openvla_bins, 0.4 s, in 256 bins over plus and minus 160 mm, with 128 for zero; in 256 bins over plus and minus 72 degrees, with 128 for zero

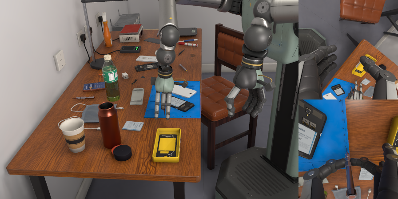R 63 28 1375, -1 86 51, -13 50 -85, 5, tips 0 -13 129, 23 81 144, 0 10 131, -23 81 144. L 289 35 1012, -8 90 42, -91 10 -40, 52, tips 0 36 145, 23 -34 146, 0 -34 146, -23 -34 146. Base. Camera 770, -8 -87 -49

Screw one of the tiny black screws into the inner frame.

125 130 130 128 128 128 0 128 128 128 128 128 128 128 128 128 128 128 128 128 128 128 128 128 128 106 128 128 128 128 128 128 128 128 128 128 128 128 128 128 128
